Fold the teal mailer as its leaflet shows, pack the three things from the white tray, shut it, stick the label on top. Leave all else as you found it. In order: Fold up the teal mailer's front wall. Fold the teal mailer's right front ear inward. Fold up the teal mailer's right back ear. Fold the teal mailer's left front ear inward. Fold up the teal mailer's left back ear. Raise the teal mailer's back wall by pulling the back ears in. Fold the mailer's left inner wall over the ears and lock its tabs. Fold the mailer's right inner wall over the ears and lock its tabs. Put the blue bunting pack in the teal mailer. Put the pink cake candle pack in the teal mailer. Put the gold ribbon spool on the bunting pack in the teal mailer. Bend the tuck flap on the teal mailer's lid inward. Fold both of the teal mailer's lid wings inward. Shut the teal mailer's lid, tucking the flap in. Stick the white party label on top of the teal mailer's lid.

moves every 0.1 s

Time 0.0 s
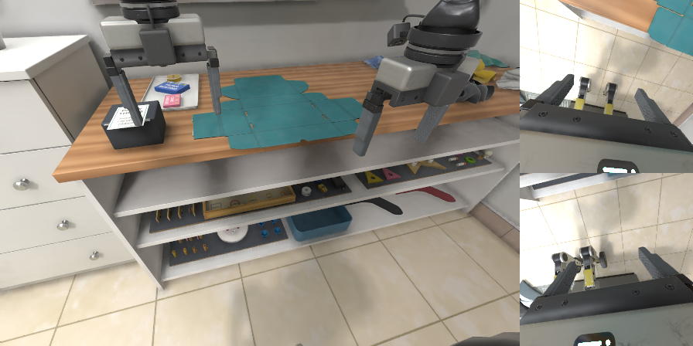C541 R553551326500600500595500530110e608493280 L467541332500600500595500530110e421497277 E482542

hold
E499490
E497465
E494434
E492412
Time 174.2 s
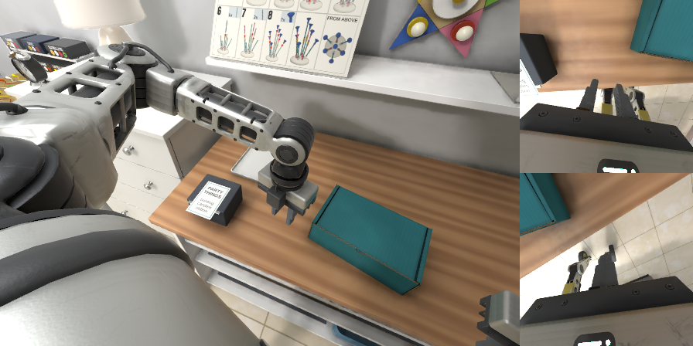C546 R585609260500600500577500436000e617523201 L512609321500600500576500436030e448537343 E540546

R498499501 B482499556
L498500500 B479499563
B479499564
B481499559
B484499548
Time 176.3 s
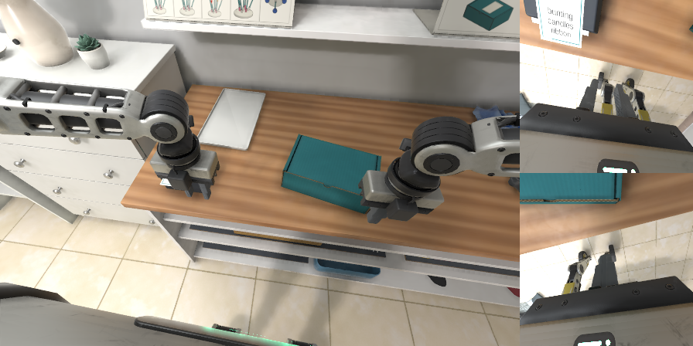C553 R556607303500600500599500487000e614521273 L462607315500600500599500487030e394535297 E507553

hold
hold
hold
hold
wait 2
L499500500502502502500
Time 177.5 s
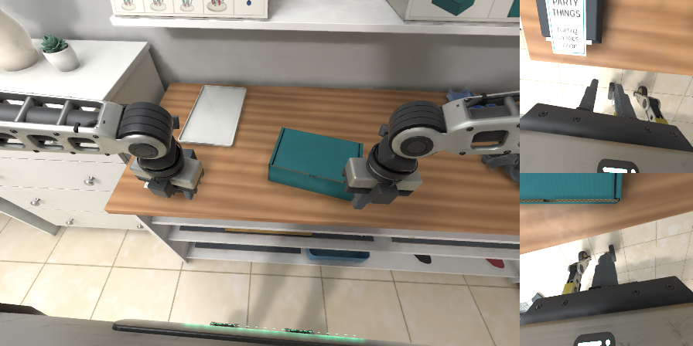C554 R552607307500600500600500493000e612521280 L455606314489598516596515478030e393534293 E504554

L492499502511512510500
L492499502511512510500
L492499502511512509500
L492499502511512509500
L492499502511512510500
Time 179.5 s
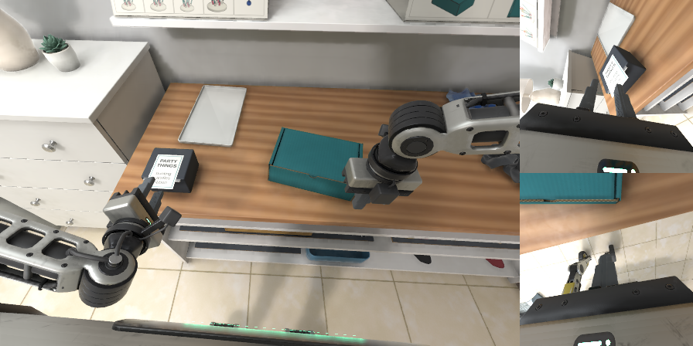C554 R552607307500600500600500493000e612521280 L439605318491535593519593468030e384548278 E504554

L488503503511512509500e486499475
L489503503510511508500e489498479
L491503502508509507500e492498485
L494502501505506505500e495499490
L497500501503503502500e497500493
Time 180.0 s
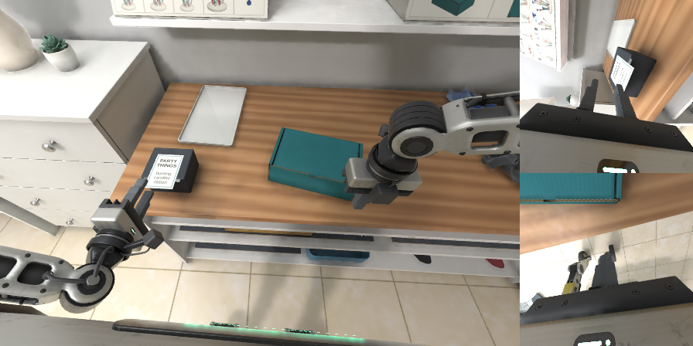C554 R552607306500600500600500493000e612521280 L434606319504519598500598481030e378547268 E504554

L499500501502501501500
hold
hold
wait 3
L500499501
hold
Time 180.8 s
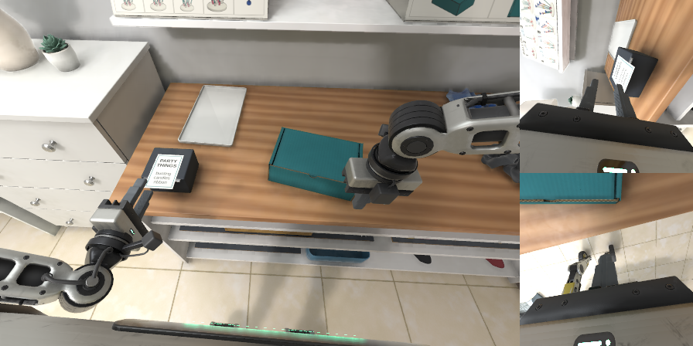C554 R552607307500600500600500493000e612521280 L433606319505517598499598483030e378548268 E504554

hold
hold
L500508502e501506498
L500517504500501500500e503512498
L500526506e506518500
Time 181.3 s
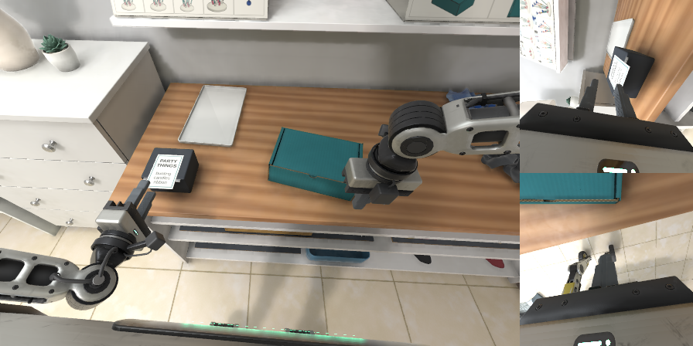C554 R552607307500600500600500493000e612521280 L433611321506517598499599483030e378550267 E504554

L499529508e509519503
L500523512
L500513516
L501507517
L501503516
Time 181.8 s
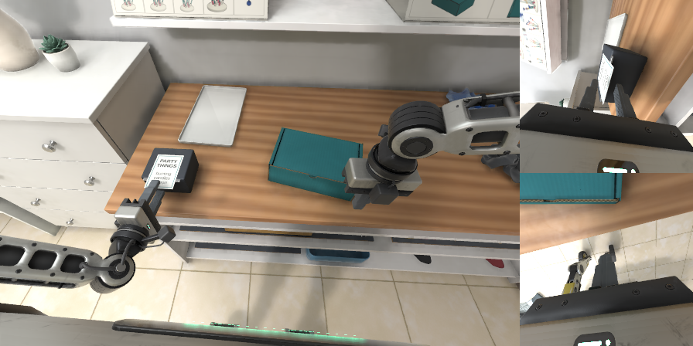C554 R552607307500600500600500493000e612521280 L434620328506517598499599483030e382557270 E504554

L500501510
L500500503
hold
L500499500500500500470
hold
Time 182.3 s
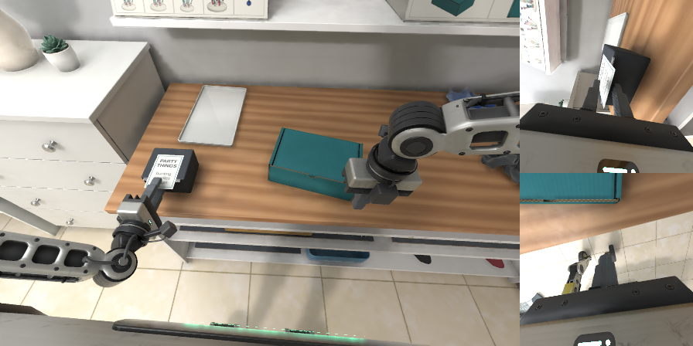C554 R552607307500600500600500493000e612521280 L434620330506517598499599483009e383557271 E504554

L500500500
hold
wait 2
R500500501 L500502499
R501500504500497500500 L500496497
R503499508500492500500 L500489495
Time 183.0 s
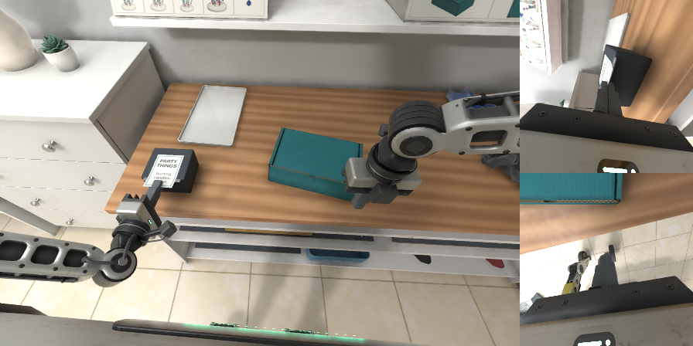C554 R553607307500600500600500495000e612521279 L434619330506517598499599483000e382556270 E504554

R505499513501488500500 L500482492
R507499518501485500500 L500476493
R508499521501483500500 L504473493
R508499521501482500500 L511473494
R508499521501481500500 L528480500500502500500e506503511
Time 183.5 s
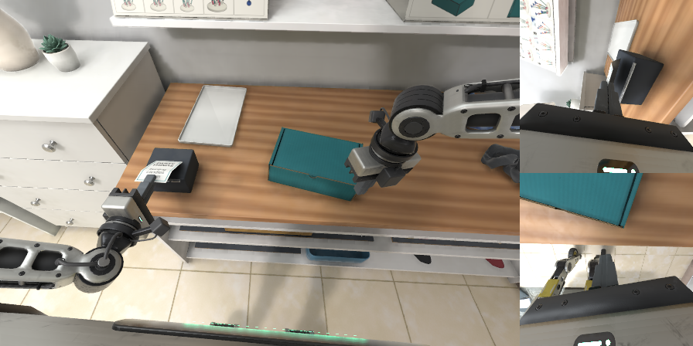C554 R556606317500600501597500523000e611521280 L436606326506518598499598482000e378550266 E504554

R508498521501481499500 L543491506500503500500e518516526
R508498522501482499500 L552498509500503500500
R508499521502482500500 L553499509501503500500
R508500520502482500500e496499504 L553500509500503500500
R508499521501482500500 L553500510500504500500
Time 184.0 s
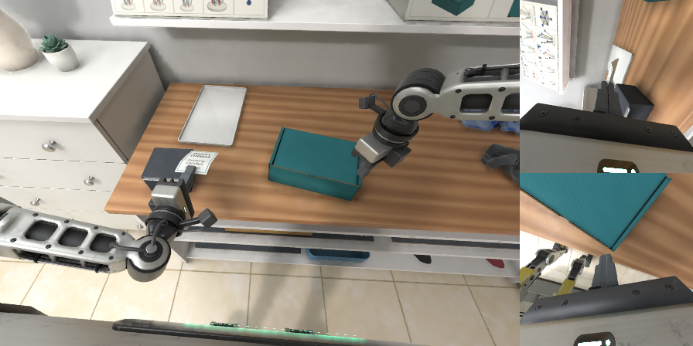C554 R560605328499600504584498554000e610521282 L462604330511517598498598483000e392562281 E504554

R508498522501482500500 L553500510500504500500e538519525
R508499521501482500500 L552501510500503500500e541516524
R507499520501481499500 L553500510500503500500e542515521
R507499521501481499500 L553500509500504500500e541514517
R508499521502482500500 L552500509500504500500e542512514
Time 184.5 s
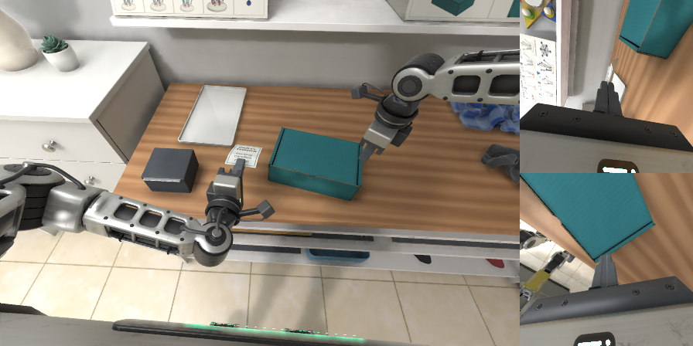C554 R565605340499600505560497580000e607522285 L491604336518517597497599483000e414571292 E504554

R508499520501482500500 L552500509500503500500e543509512
R508499520501482500500 L553500509499503500500e543507510
R507499519501483500500 L553500510499504500500e543505507
R506499515501486499500 L552500510500504500500e543504505
R504499511501490499500 L552500509500504500500e544502503
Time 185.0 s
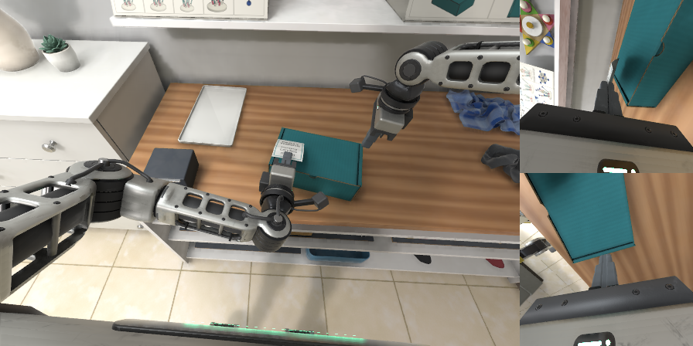C554 R569604350497600506533495594000e604524288 L520604341523517596496599483000e438575297 E504554

R502499506501495500500 L551500508500504500500e543500501
L548499508500503500500e541498498
L537499507500502500500e532498497
L524500504500502500500
L512501502
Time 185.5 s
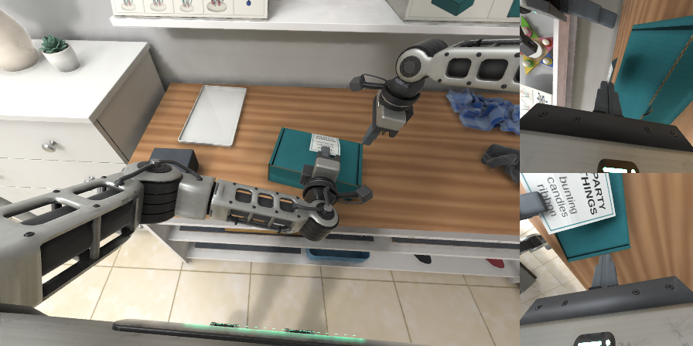C554 R569604351497600507529495596000e603524288 L542604345528517595495599484000e457574296 E504554

L506501502
L503500501
hold
hold
hold
hold
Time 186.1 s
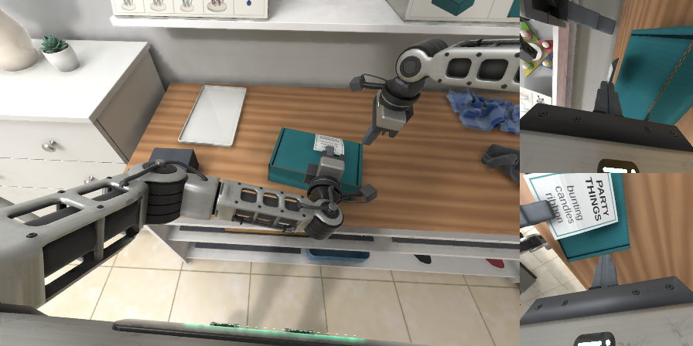C554 R569604351497600507529495596000e603524288 L544604345528517594495599484000e459574296 E504554

R493502504 L500508500
R485504509 L499516500
R476506514 L499519498
R470507518 L499519497
R467510518 L499518496
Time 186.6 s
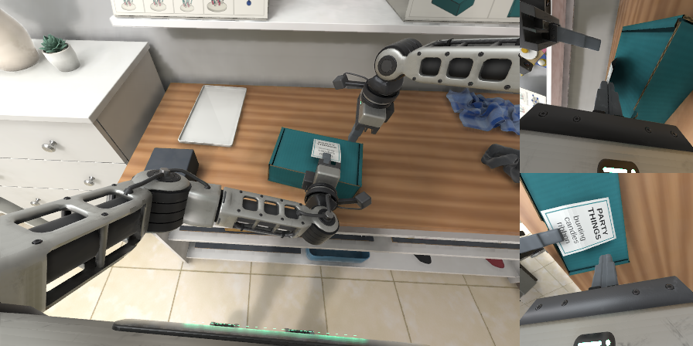C554 R560606357497600506529495596000e595527294 L543611345528517594495599484000e460577293 E504554

R468512516 L499515496
R475513511 L500509498
R483513506e483505507
R492515502
R498517500
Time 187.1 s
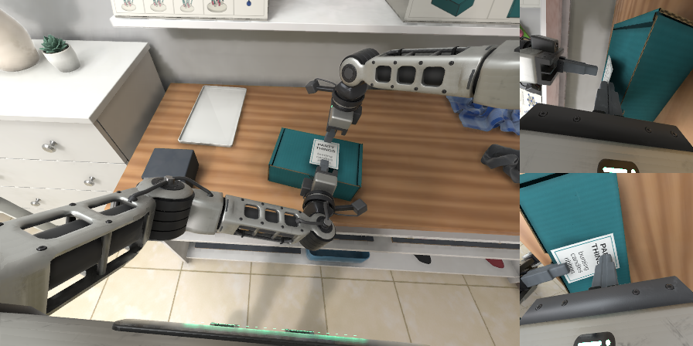C554 R548614362497600506529495596000e583532300 L543616344528517594495599484000e461579291 E504554

R501519500
R500517500
R500511500
L499499500500500500520
L499497500
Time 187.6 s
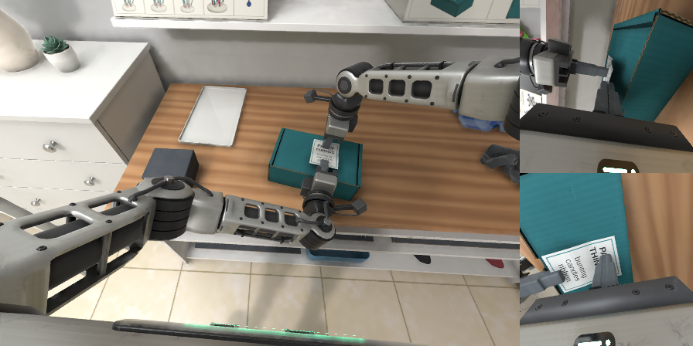C554 R548619362497600507529495596000e582536301 L543616344529517594495599484009e461579292 E504554

L499495498
L497496491
L494496483e492502502
L488496478e486503502
R500505500 L480495479500500500507e479503503
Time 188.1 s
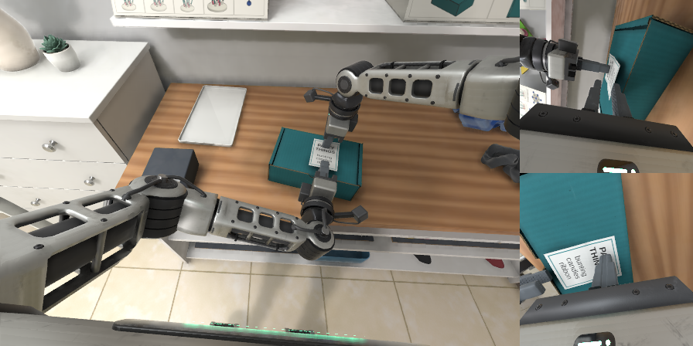C554 R548619362497600507529494596000e582535301 L540612337529517594495599484020e457579293 E504554

R500499500 L466493488e466499506
R499493498 L455490498500500500505e455494509
R496488488 L449489504e450490508
R494489477 L448489504500500500508e450487505
R494498479 L450490504e451485502
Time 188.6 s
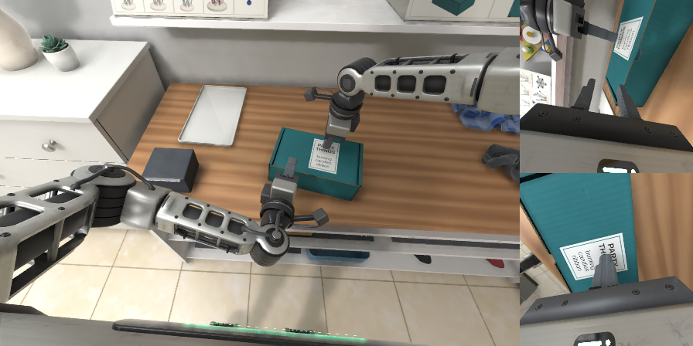C554 R547615357497600507529494596000e587531299 L516608335529518594495598483040e433576296 E504554

R496507487 L453490505e455484499
R498513494 L462492504e465486498
R500515498 L474494503
R500510500 L487498501
R500505500
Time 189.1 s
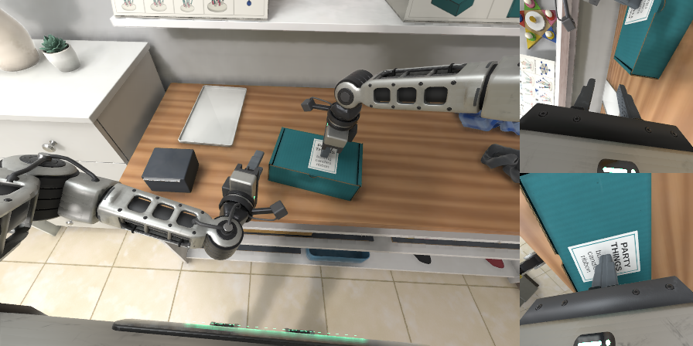C554 R546619354497600507529494596000e587533299 L499604336529518594495598483040e416569295 E504554

R500499500 L500501501
R500492498
R496488487
R493489476e511485496
R494498478
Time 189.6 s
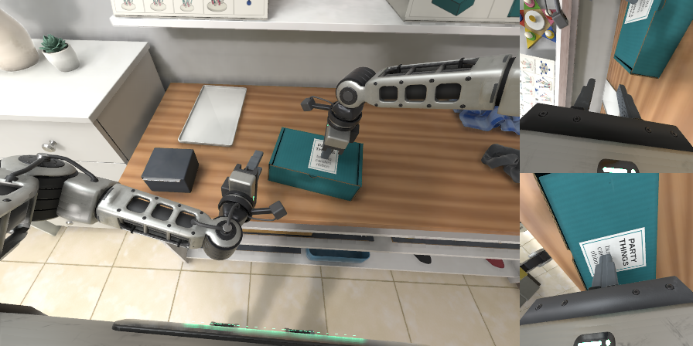C554 R544615348497600507529494596000e590529297 L499604336529518594495598483040e416569295 E504554

R496507486
R498514493
R499515498
R500510500
R500504500
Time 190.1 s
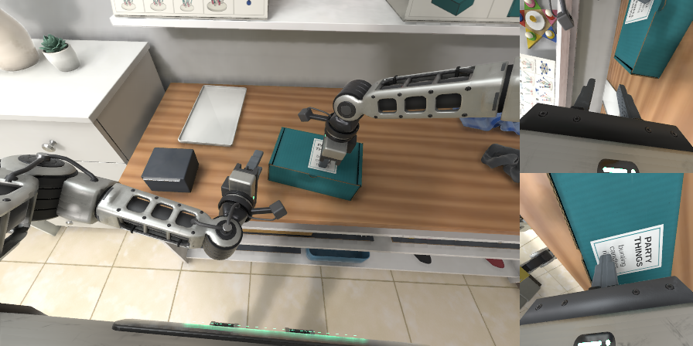C554 R543619344497600507529494596000e591530298 L499603336529517594495598483040e416569295 E504554

R500495500
R502484499500500500510
R509470495500500500508
R518464488500500500521e522475485
R529469479
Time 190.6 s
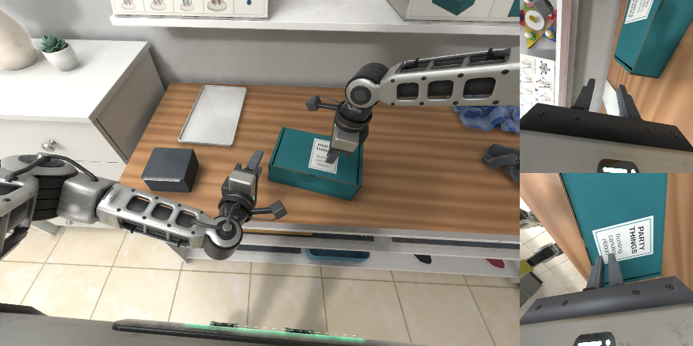C554 R547608341497600507529494596021e597523293 L499603336529518594495598483040e416569295 E504554

R537476473500500500513
R540480471
R537482473499500500506
R528487479
R519492486
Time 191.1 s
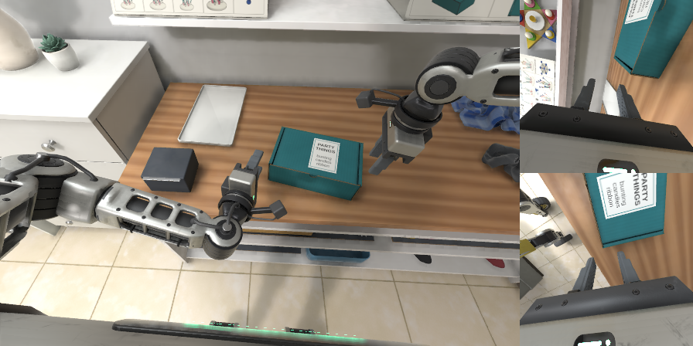C554 R565597328497600507529495596040e614518275 L499603336529517594495598483040e416569295 E504554

R511496493
R506497497
hold
R501500499
hold
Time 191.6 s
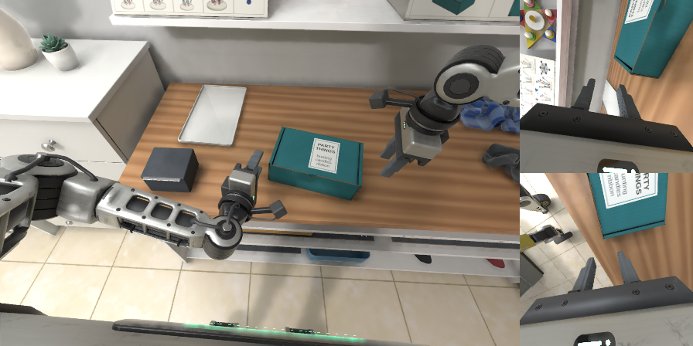C554 R569596325497600506529495596040e617517272 L499603336529518594495598483040e416569295 E504554

hold
hold
hold
hold
hold
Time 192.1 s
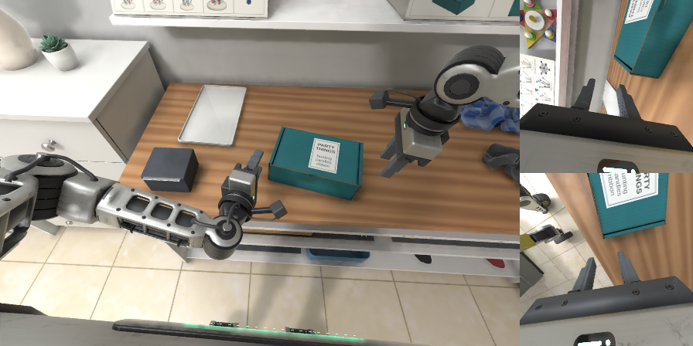C554 R569596325497600506529495596040e617518272 L499603336529518594495598483040e416569295 E504554

hold
hold
hold
hold
hold
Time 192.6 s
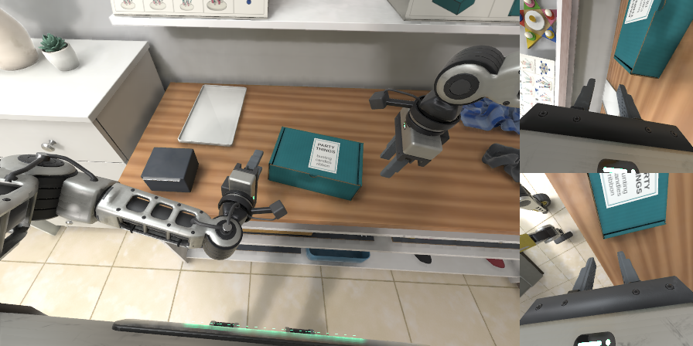C554 R569596325497600506529495596040e617518272 L499603336529518594495598483040e416569295 E504554

done
